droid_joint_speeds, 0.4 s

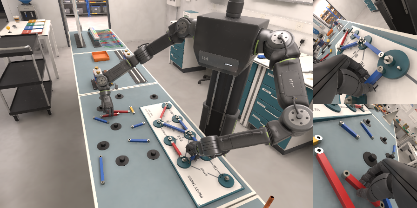R joints 10 54 -20 51 105 -66 -102, 392 -489 15, 0 0 -100, 49 87 0, 7, tips 12 31 105, 19 51 107, 3 50 106, -9 34 56, -18 33 50. L joints 48 36 -88 86 98 -57 -89, 368 80 32, 1 -3 -100, 57 82 -2, 7, tips 13 -32 105, 19 -53 107, 4 -51 106, -8 -34 56, -18 -33 50. Torso joints 904. Base. Camera 980 321 737, -66 -51 -55, -63 77 3

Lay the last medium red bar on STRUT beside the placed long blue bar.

[-0.20, 0.31, -0.04, 0.69, 0.08, -0.10, 0.10, 1.00, 0.000, 0.000, 0.000, 0.000, 0.000, 0.000, 0.000, 0.000, 0.000, 0.000, 0.000, 0.000, 0.000, 0.000, 0.000, 0.00, 0.00, 0.00, 0.01, 0.00, 0.00, 0.00, 0.86, 0.007, 0.016, 0.003, 0.002, -0.023, 0.002, 0.000, -0.028, 0.008, 0.000, 0.000, 0.000, 0.000, 0.000, 0.000, 0.001, 0.000, 0.000, 0.000]
